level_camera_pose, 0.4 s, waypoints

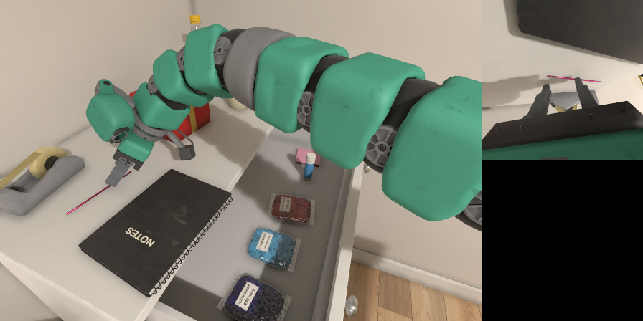R -253 331 398, -64 76 -3, 5 1 -100, 47. Camera 536, -1 62 79, 100 2 0
R437583349436576497505501400047

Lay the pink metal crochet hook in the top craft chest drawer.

R437586349
